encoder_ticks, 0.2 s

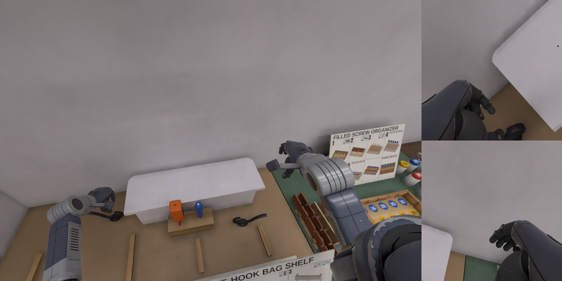R joints 98 32 -87 130 15 -78 27, 428 -334 1221, 25 -8 -97, 91 -31 26, 72, tips 15 3 124, 21 90 125, 4 90 125, -13 91 121, -27 92 108. L joints 46 19 -31 71 27 -54 -30, 530 330 972, 0 0 -100, -99 13 0, 15, tips 15 -25 124, 15 -68 125, 6 -43 74, -10 -40 66, -21 -39 60. Torso joints 844. Base. Camera 113 -16 1707, 69 -14 -71, -20 -98 0
3168,2415,1058,3529,2214,1157,2354,72,15,3,124,21,90,125,4,90,125,-13,91,121,-27,92,108,2574,2265,1691,2854,2360,1431,1703,15,15,-25,124,15,-68,125,6,-43,74,-10,-40,66,-21,-39,60,844,0,0,2048

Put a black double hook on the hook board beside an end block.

3166,2415,1058,3528,2214,1157,2355,73,15,3,124,21,90,125,4,90,125,-13,91,121,-28,93,108,2569,2262,1693,2807,2374,1478,1679,15,15,-26,124,15,-68,125,6,-43,74,-10,-40,66,-21,-39,60,844,0,0,2048
